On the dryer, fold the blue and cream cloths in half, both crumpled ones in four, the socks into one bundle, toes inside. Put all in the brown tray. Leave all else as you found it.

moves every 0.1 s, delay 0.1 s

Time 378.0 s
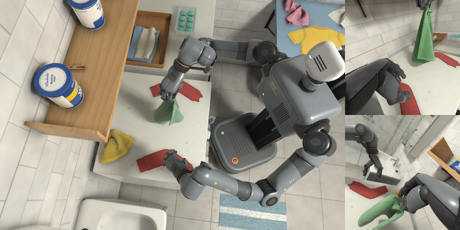C570 R499722350492599491437488424000t521542622i525560625m506556624r487551621e539746427 L507764297523589538584502446036t517480623i526427625m506427624r485426621e596760257

R506502506500494500500 L490500519510502494500i500499500m500499500r500499500
R504503504500494500500 L490501519509502494500m500499500r500499500
R503503502499495501500 L491501518509502493500t500501500i500499500m500498500r500498500
R501503501 L491500519509502493500i500499500m500499500r500499500
R500504500500499500500 L491500519509502493500t500502500i500498500m500499500r500499500
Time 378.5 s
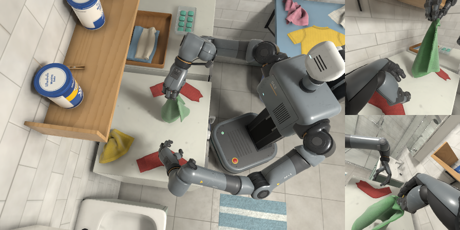C570 R502723352492599488445486417000t521542622i525560625m506556624r487551621e541748431 L502764308536578552582501442039t517481623i526425625m506425624r485425621e588757264

R500506500 L491501519509502493500i500499500r500499500
R500508500 L491501519509502493500i500499500m500499500
R500508500 L491501519509503493500m500499500r500499500
R500509500 L491501519509503494500t500501500i500499500m500498500r500499500
R501510500 L491501519509502494500i500499500m500499500r500499500
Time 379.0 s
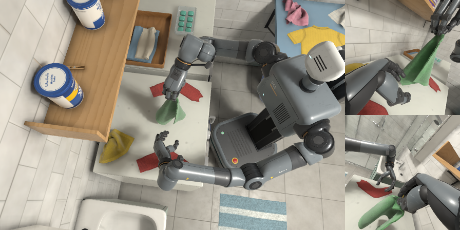C570 R502726352492599488446486417000t521542622i525560625m506556624r487551621e542750432 L498763319549562561579499438043t516483623i526424625m506424625r485423621e580752274

R501510500 L491501518508502494500
L495501511505501496500
hold
hold
L500500499500500500500
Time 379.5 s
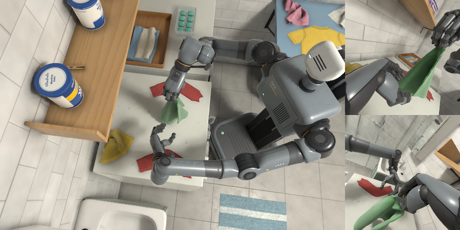C570 R502729353493599488446486417000t521542622i525560625m506556624r487551621e543752433 L495762326556550566577500436044t516483623i526423625m506423625r485423621e575745282

hold
hold
L500501500
hold
hold
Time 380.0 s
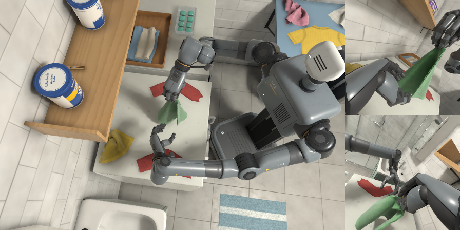C570 R502729352492599488446486417000t521542622i525560625m506556624r487551621e543752433 L494762326556550566577500436044t516483623i526423625m506423625r485423621e574744282

hold
R500501500
hold
hold
hold
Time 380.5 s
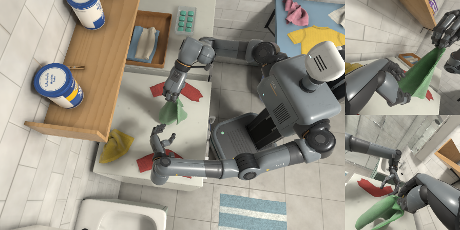C570 R502729352492599488446486417000t521542622i525560625m506556624r487551621e543752433 L494762326556550566577500436044t516483623i526423625m506423625r485423621e574744282

hold
hold
hold
hold
hold
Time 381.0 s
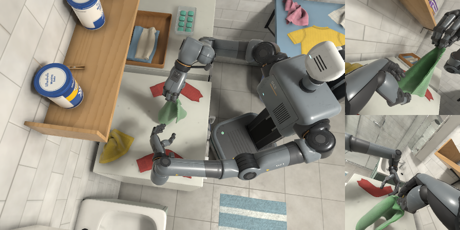C570 R502729352492599488446486417000t521542622i525560625m506556624r487551621e543752433 L494762326556550566577500436044t516483623i526423625m506423625r485423621e574744282

hold
hold
hold
hold
hold
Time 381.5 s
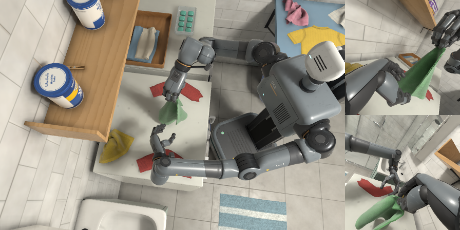C570 R502729352492599488446486417000t521542622i525560625m506556624r487551621e543752433 L494762326556550566577500436044t516483623i526423625m506423625r485423621e574744282

hold
hold
hold
hold
hold
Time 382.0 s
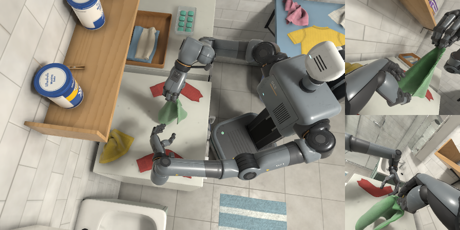C570 R502729352492599488446486417000t521542622i525560625m506556624r487551621e543752433 L494762326556550566577500436044t516483623i526423625m506423625r485423621e574744282

hold
hold
hold
hold
hold
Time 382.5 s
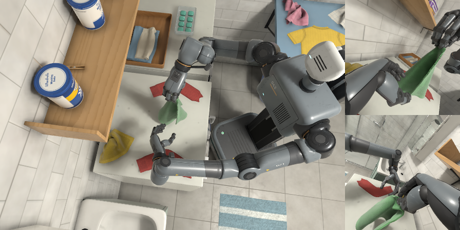C570 R502729352492599488446486417000t521542622i525560625m506556624r487551621e543752433 L494762326556550566577500436044t516483623i526423625m506423625r485423621e574744282

hold
hold
hold
hold
hold
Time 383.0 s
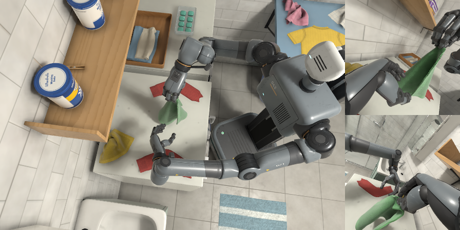C570 R502729352492599488446486417000t521542622i525560625m506556624r487551621e543752433 L494762326556550566577500436044t516483623i526423625m506423625r485423621e574744282

hold
hold
hold
hold
hold
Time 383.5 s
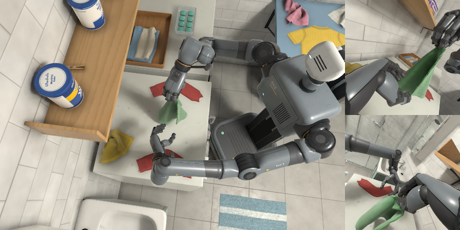C570 R502729352492599488446486417000t521542622i525560625m506556624r487551621e543752433 L494762326556550566577500436044t516483623i526423625m506423625r485423621e574744282

hold
hold
hold
hold
hold
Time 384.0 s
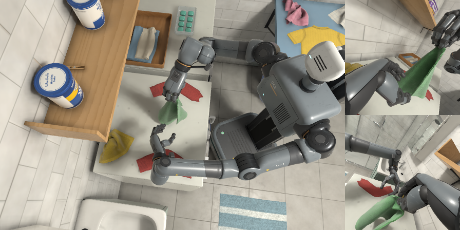C570 R502729352492599488446486417000t521542622i525560625m506556624r487551621e543752433 L494762326556550566577500436044t516483623i526423625m506423625r485423621e574744282

hold
hold
hold
hold
L504504505
L508508510500501500500t500499500i500501500r500501500
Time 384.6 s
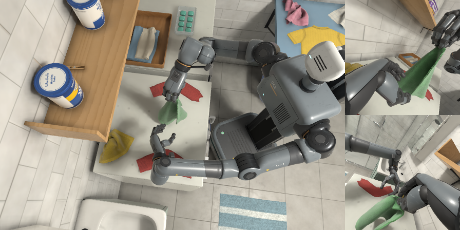C570 R502729352492599488446486417000t521542622i525560625m506556624r487551621e543752433 L495762326556550566577500436044t516483623i526423625m506423625r485423621e574744282

L509509512m500501500
L508508512m500501500
L508509512500501500500t501496500i500502500r500501500
L509509512t500499500m500502500r500501500
L509509512500501500500t500496500i500503500r500501500e506510496
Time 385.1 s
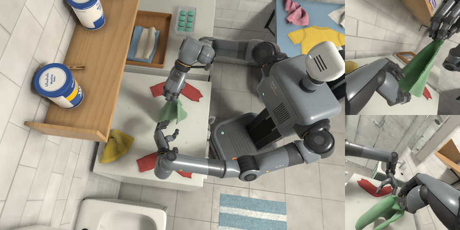C570 R502729352492599488446486417000t521542622i525560625m506556624r487551621e543752433 L499766332557550565575500434041t517481623i526425625m506423625r485424621e578753281

L509509511t500500501i500501500m500502500r500502500e506508492
L508508511500501500500t500501500r500501500e505507495
L508509512501501500500t500501500r500501500e505509499
R500501500 L508508512501501500500m500501500r500501500e505507497
L509509512500501500500m500499500e505505494
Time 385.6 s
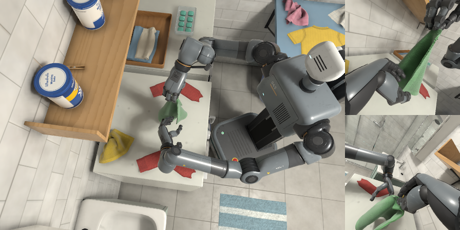C570 R502729352492599488446486417000t521542622i525560625m506556624r487551621e543752433 L504771339558550565574500433038t517481624i526426625m506426624r485425621e581758279

L509509511t500495500i500503500m500501500r500501500
L508508510500501500500t500499500i500501500m500500501
L505506507t500496500i500502500m500502500r501506500
Lt500501500i500499500m500501500r500501500
Lr500499500
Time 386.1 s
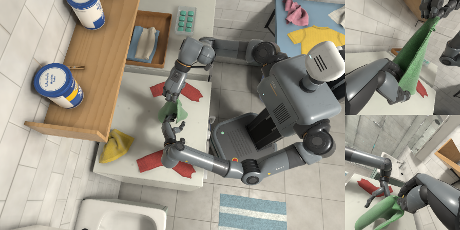C570 R502729352492599488446486417000t521542622i525560625m506556624r487551621e543752433 L508774344559550564573500432034t517478624i526428625m506427625r485429621e584762278

hold
hold
hold
hold
hold
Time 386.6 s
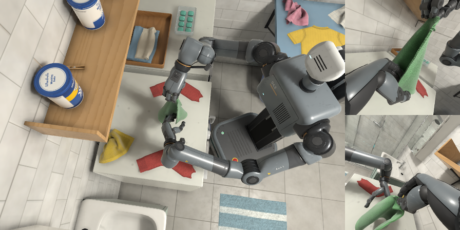C570 R502729352492599488446486417000t521542622i525560625m506556624r487551621e543752433 L508774343559550564573500432036t517479624i526427625m506427625r485427621e584762278

hold
hold
hold
hold
hold
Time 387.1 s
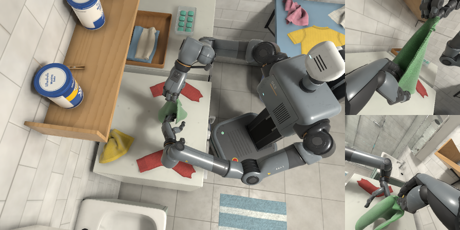C570 R502729352492599488446486417000t521542622i525560625m506556624r487551621e543752433 L508774343559550564573500432036t517479624i526427625m506427625r485427621e584762278

hold
Lt500497500i500503500m500503500r500503500
Lt501493499i500504499m500502499r501506500
Lt500498500i500503500m500502500r500503500
Lt501493498i500504499m500502499r500505500
Lt501487497i499507499m500504499
Lt500501500i500500501m500501500r500502500
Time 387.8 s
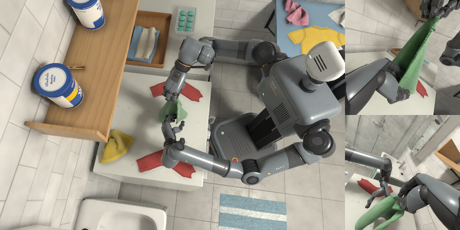C570 R502729352492599488446486417000t521542622i525560625m506556624r487551621e543752433 L508774343559550564573500432028t517474623i526431624m506430624r485431621e584762278

Lt500494499i500503500m500502500r500502500
Lt499506502i500499501m500501501r500499500
Lt500498500i500503499m500501500r500503500
Lt501489497i499508498m500504499r500504500
Lt500500501i500502500m500503500r500502500
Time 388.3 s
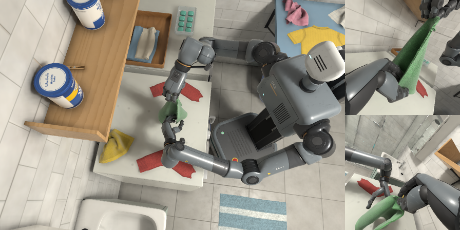C570 R502729352492599488446486417000t521542622i525560625m506556624r487551621e543752433 L508774343559550564573500432019t517469623i525435624m506433624r486435621e584762278

Lt500495499i500503500m500502500r500503500
Lt499506502i500498501m500500501
Li500498501r500503500
Lt500494498i500503499m500502499r500503500
Lt500500501i500501500m500502500r500500499
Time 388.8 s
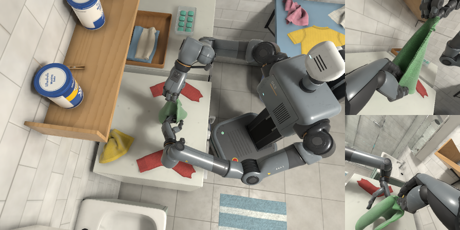C570 R502729352492599488446486417000t521542622i525560625m506556624r487551621e543752433 L508774343559550564573500432015t517468623i525437625m506435624r486439621e584762278

Lt500496499i500503499r500502500
Lt501489496i499507498m500504499
Lt500501500i500499500m500499500r500499500
Lt501496499i500501500m500501499r500501500
Lt501491497i500505498m500503499
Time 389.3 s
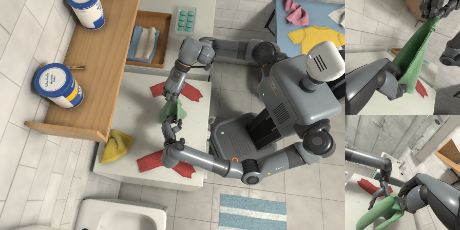C570 R502729352492599488446486417000t521542622i525560625m506556624r487551621e543752433 L508774343559550564573500432005t517461621i525441623m506438624r486441621e584762278

Lt502486496i499507498
Lt502485494i499509497m500505499r500501500
Lt502480491i499512495m500505498r500501500
Lt503479490i499514495m500506498r500502500
hold
Li499515495r500502500
Lt503479489i499516494m500506498r500502500
Lt503478489
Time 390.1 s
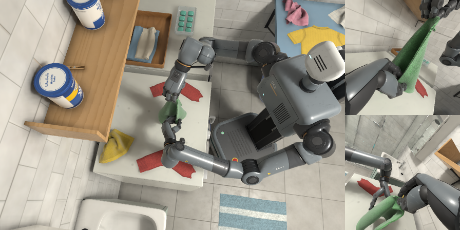C570 R502729352492599488446486417000t521542622i525560625m506556624r487551621e543752433 L508774343559550564573500432000t517457621i524442624m506442623r487444621e584762278

Lm500506498
Lr500501500
Li499516494m500506498
hold
Lt504477489r500501500
Li499516493m500506498
L501500499
R501501501 L501499497498499501500t504476488i499517493m500507497r500501500
R503501502 L501498494497499502500
R504501502500501500500 L502497492496498503500
R504501503 L502496491495497504500
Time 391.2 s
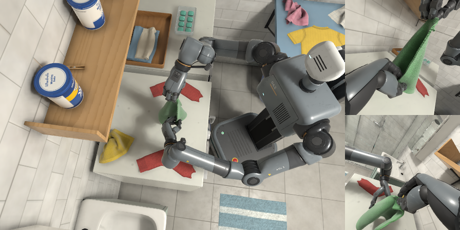C570 R502729353492599488446486417000t521542622i525560625m506556624r487551621e544752433 L508773342558552563574500433000t517457621i524443624m506443623r487447621e584762277

R504501503501501500500 L502495490494497504500
R505501503501501499500 L502494489494497504500
R505501504501502499500 L503493489493497505500
R505501504 L503492489493497505500
R505501504500501500500 L503491488493497505500
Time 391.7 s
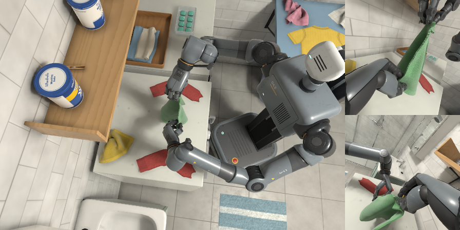C570 R505729354493599489444487418000t521542622i525560625m506556624r487551621e544753434 L508771336549563560578499437000t517457621i524443624m506443623r487447621e588762270

R506501504500501500500 L503490488492496505500
R506502505501502500500 L503489488491496506500
R506502505 L503488489491496506500
R507503505500502499500 L503487490492496506500
R507503505500502499500 L502487490491496506500
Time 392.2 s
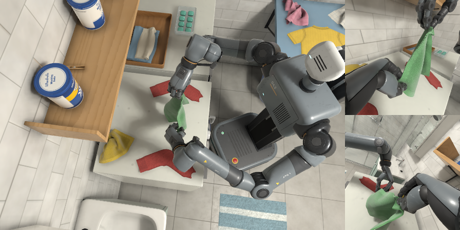C570 R507730357493599490441488420000t521542622i525560625m506556624r487551621e546753436 L509765330538577552583498444000t517457621i524443624m506443623r487447621e591760263

R506503505 L502487490491495506500
R506504505501501500500e504496510 L503486491491495506500
R507505505501502500500e505494514 L503486492491496506500
R507505505501502499500e505495513 L503486493491496506500
R506506505501502499500e505499509 L503486495491496506500
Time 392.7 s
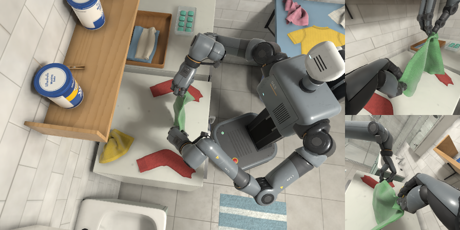C570 R511731360493599491439489422000t521542622i525559625m506556624r487551621e548753441 L510758324524588541587499451000t517457621i524443624m506443623r487447621e593757257

R506506505 L503486495490495506500
R506507505500502500500 L503488496491495506500
R506507505 L503488497491496506500
R506508504501502499500 L503488499492497506500
R506509504 L503489499492496506500e499487494
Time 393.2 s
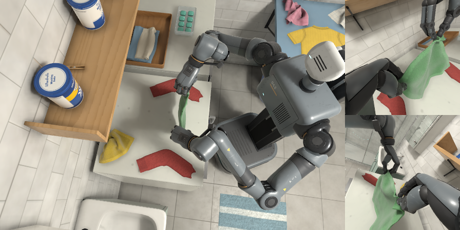C570 R514734362493599492436490424000t521542622i525559625m506556624r487551621e551755444 L511751321510596526591502459000t517457621i524443624m506443623r487447621e593752254

R505509504 L503491499492496505500e499488495
R505509504500501500500 L503491500492496505500
R505509504500502500500 L502492502493497505500
R505509504 L502493502494497504500
R504508503501501500500 L502495502495497503500
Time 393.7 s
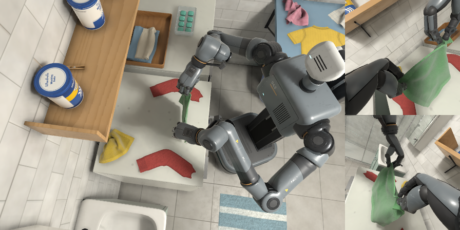C570 R517738365494600493434491426000t521542622i525559625m506556624r487551621e555757447 L512745320498599512594506465000t517457621i524443624m506443623r487447621e593746252

R503508502 L502495502495498503500
R503508502501501500500 L502496502495498503500
R503506502500501499500 L501498502496498503500
L501499501
R500502501500500500500
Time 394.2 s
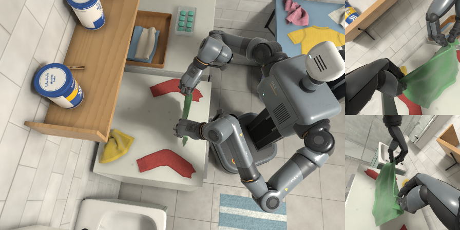C570 R519742366494600494432491427000t520542622i525559625m506556624r487551621e558760449 L513742321492600503595509469000t517456621i524443624m506443623r487447621e591744252

hold
hold
L500501500
hold
hold
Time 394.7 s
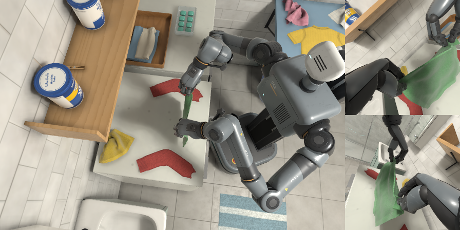C570 R519742366494600494432491427000t520542622i525559625m506556624r487551621e558760449 L513742321491600503595509469000t517456621i524443624m506443623r487447621e591744252

hold
hold
hold
hold
hold
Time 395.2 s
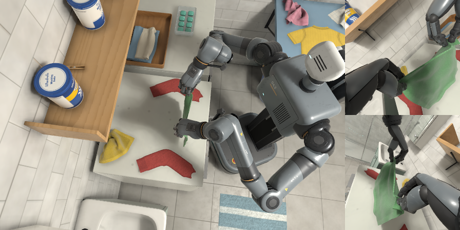C570 R519742366494600494432491427000t520542622i525559625m506556624r487551621e558760449 L513742321491600503595509469000t517456621i524443624m506443623r487447621e591744252

hold
hold
hold
hold
hold
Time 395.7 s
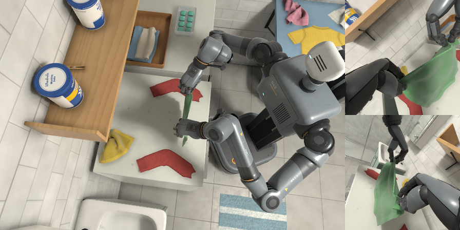C570 R519742366494600494432491427000t520542622i525559625m506556624r487551621e558760449 L513742321491600503595509469000t517456621i524443624m506443623r487447621e591744252

hold
hold
hold
hold
hold
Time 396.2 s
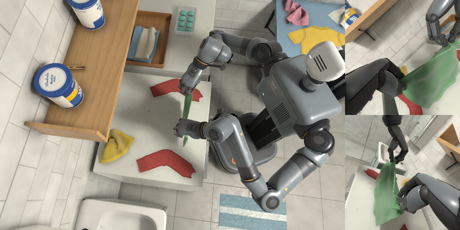C570 R519742366494600494432491427000t520542622i525559625m506556624r487551621e558760449 L513742321491600503595509469000t517456621i524443624m506443623r487447621e591744252

hold
hold
R499508500e499528474 L499507500
R499515500e502547454 L499514500
R498518499e507536466 L497518500
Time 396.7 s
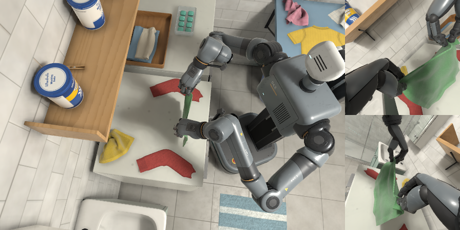C570 R519743367494600494432491427000t520542622i525559625m506556624r487551621e558764445 L513743321491600503595509469000t517456621i524443624m506443623r487447621e591744252

R497516500 L497516500
R496515501e509502509 L496515501
R495515502e508496517 L496514502
R494515502e508497514 L494514501
R493513501 L493514500
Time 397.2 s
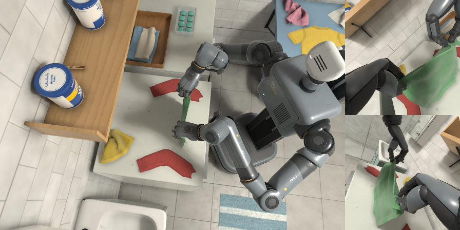C570 R517751366494600494432491427000t520542622i525559625m506556624r487551621e563773440 L511751322491600503595509469000t517456621i524443624m506443623r487447621e593748252

R492512500 L491513500
R490512501 L489512501
R486511503 L487510502
R484510503 L485510503
R483511503 L483511502
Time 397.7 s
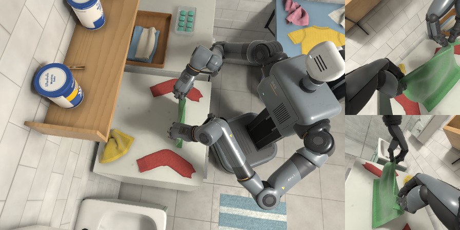C570 R512758367494600494432492427000t520542622i525559625m506556624r487551621e566774442 L505757322492600503595509469000t517456621i524443624m506443623r487447621e592750255

R483511502 L483511501
R485511502501500500500 L485511501
R486511502 L485511501499500499500
R486511502501501500500 L486511502
R485511502501501499500 L486512502500500499500
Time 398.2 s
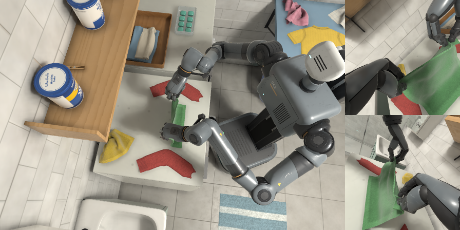C570 R503763368495600495432493427000t520542622i525559625m506556624r487551621e565774442 L496763323493600502595508469000t517456621i524443624m506443623r487447621e588750259

R485512503501500499500 L486513502500500499500
R486513502 L486512501
R487513502501500499500 L486511501499499499500
R487512502 L487512501
R487512502501500499500 L487513502500500499500
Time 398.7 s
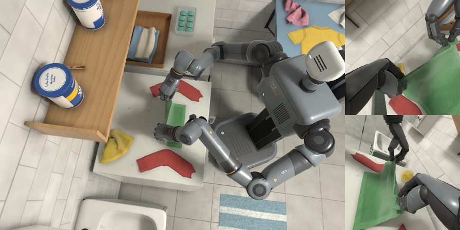C570 R495769369497600496432495427000t520542622i525559625m506556624r487551621e564774441 L489769325495600502595505469000t517456621i524443624m506443623r487447621e584749264

R487513502502500499500 L486513501500500499500
R486513502 L486513501500500499500
R486513502501500500500t501525488 L487513501499500499500
R487513502501500499500 L487513502499500499500
R488513503 L487513501500500499500
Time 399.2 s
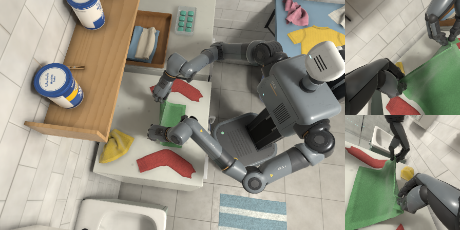C570 R488776370499600498432498427000t520542622i525560625m506556624r487551621e563773440 L481776326498600501595503469000t517456621i524443624m506443623r487447621e581749270

R488514502501500500500i498480492 L488514501500500499500
R488513502501500499500m500492497 L489513501
R493508501 L493508501
R498504501m500492496
Ri498479492m500492496r500499500 L500500499500500500500
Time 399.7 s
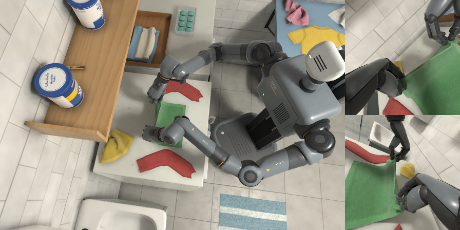C570 R482782371501600500432500427000t520542622i525560625m506556624r487551621e561773439 L475782327500600500595501469000t517456621i524443624m506443623r487447621e578748276

R501500500 L501500499
hold
Rt501526487i498479491m500492496
hold
hold
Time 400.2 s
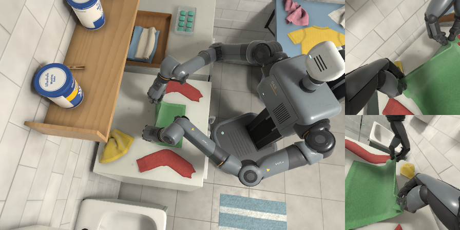C570 R482782371500600500432500427000t520542622i525559626m506555624r487550621e561773439 L475782327500600500595501469000t517456621i524443624m506443623r487447621e578748276

R507501499 L507501499500500503500
R513502498 L514502498501500505500
R515503498 L518503497502500506500
R515503497 L518503497503500507500
R515504498501500500500 L518504498503500507500e518513480
